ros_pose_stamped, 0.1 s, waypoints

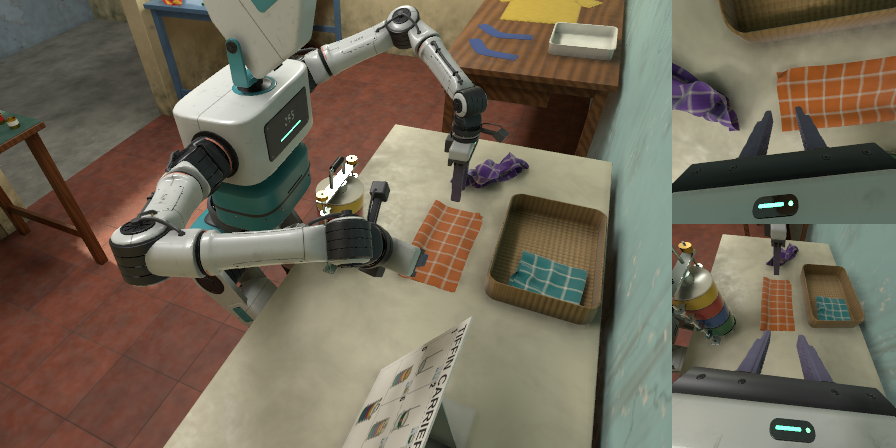R 506 -237 228, 14 69 -71, 98 -20 0, 49. L 528 181 73, 1 0 -100, -3 -100 0, 43. Base. Camera 661 -837 855, -33 67 -66, 92 39 -6
right_pose: {position: {x: 0.5064, y: -0.2370, z: 0.2285}, orientation: {x: -0.716, y: -0.584, z: -0.297, w: 0.243}}
right_gripper: {position: 0.0494}
left_pose: {position: {x: 0.5283, y: 0.1809, z: 0.0729}, orientation: {x: -1.000, y: 0.016, z: -0.003, w: 0.002}}
left_gripper: {position: 0.0428}
base: {forward: 0.0000, left: 0.0000, turn_left: 0.000}

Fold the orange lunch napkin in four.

right_pose: {position: {x: 0.5065, y: -0.2364, z: 0.2279}, orientation: {x: -0.715, y: -0.588, z: -0.292, w: 0.241}}
left_pose: {position: {x: 0.5283, y: 0.1809, z: 0.0669}, orientation: {x: -1.000, y: 0.016, z: -0.004, w: 0.001}}
